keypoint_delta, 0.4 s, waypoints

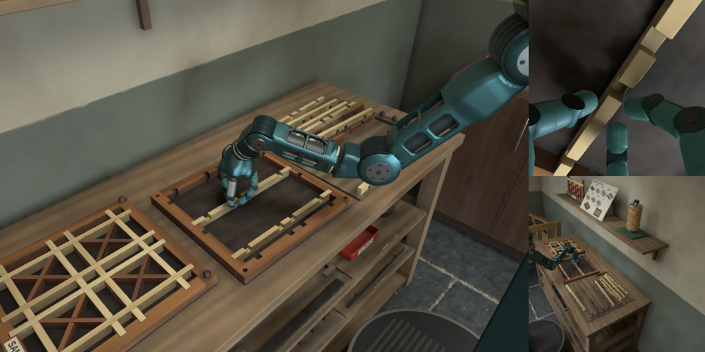R -80 709 840, -11 99 -7, 70 3 -71, 23, tips 0 -27 152, 14 8 152, -14 8 153. Base. Camera 745, 0 60 80, 100 0 0

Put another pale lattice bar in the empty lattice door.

R516475509475492521467500504t500500500i500500500m500500500 B500500500
